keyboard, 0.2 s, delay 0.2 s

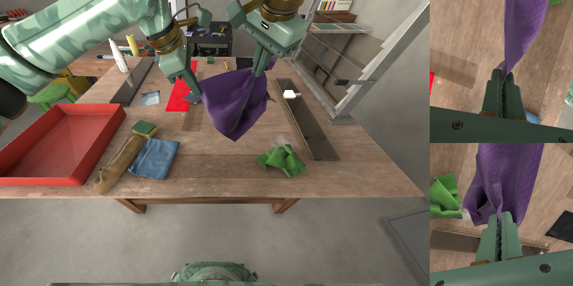R 109 163 377, -1 95 30, -60 -25 76, 3. L -52 214 376, 34 92 20, 5 20 -98, 2. Base. Head 0 50. Camera 497, 0 77 64, 100 0 0

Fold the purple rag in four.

R> f5 s3 e8 j2 z2 L> a6 r6 s3 i1 j4 x2
